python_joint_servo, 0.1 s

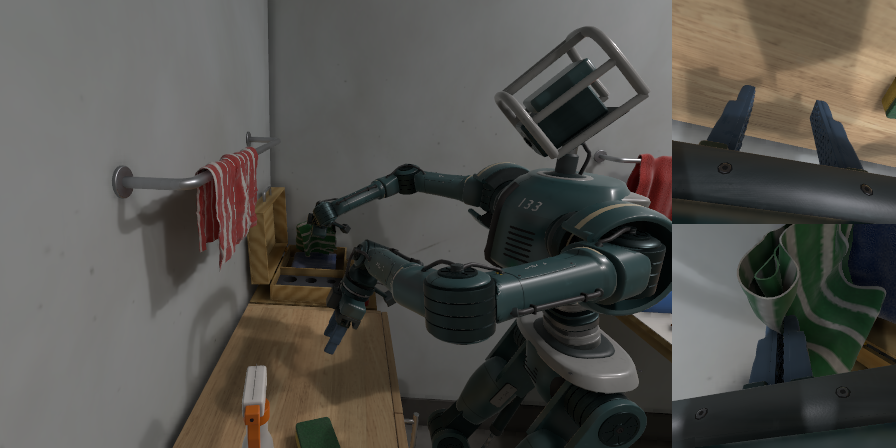R joints 90 53 -109 79 36 -96 36, 545 -542 162, 12 -88 -47, 13 48 -87, 3. L joints 87 24 -100 102 62 -77 85, 498 55 96, 38 1 -92, -2 100 0, 51. Torso joints 392. Base. Camera 513 781 585, -2 -95 -30, -100 1 3
right.servo_j([1.567, 0.918, -1.901, 1.373, 0.624, -1.670, 0.631])
right.gripper.move(0.003)
left.servo_j([1.519, 0.423, -1.743, 1.782, 1.084, -1.338, 1.477])
left.gripper.move(0.051)
torso.move(0.392)
base.move(0.000, 0.000, 0.000)

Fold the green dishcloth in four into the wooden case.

right.servo_j([1.598, 0.929, -1.945, 1.359, 0.639, -1.636, 0.626])
right.gripper.move(0.000)
left.servo_j([1.523, 0.424, -1.740, 1.784, 1.088, -1.342, 1.476])
torso.move(0.390)
